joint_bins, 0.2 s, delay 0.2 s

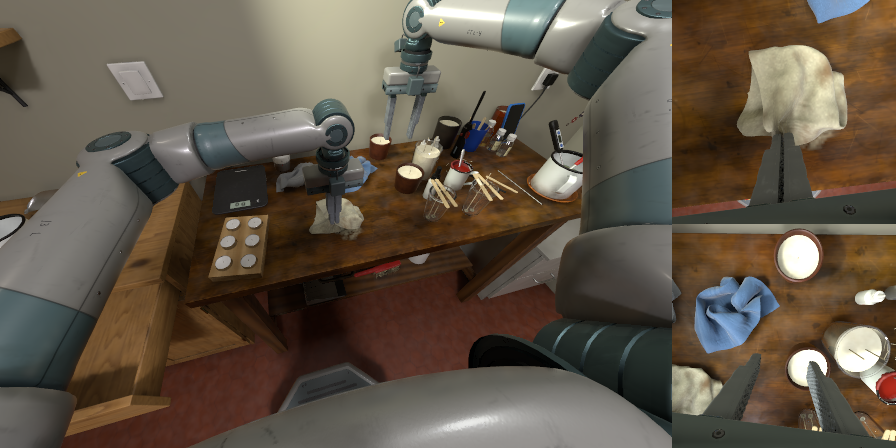R joints 113 42 -111 77 -73 88 -141, 697 -358 326, 0 0 -100, -14 -99 0, 60. L joints 87 2 -86 96 87 -94 93, 519 -115 211, 0 0 -100, 1 -100 0, 2. Torso joints 704. Base. Head -14 50. Camera 131 -21 671, 62 -16 -77, -25 -97 0

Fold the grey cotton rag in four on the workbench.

127 141 134 142 135 123 126 119 136 126 135 124 136 121 127 0 128 128 128 128 128 128
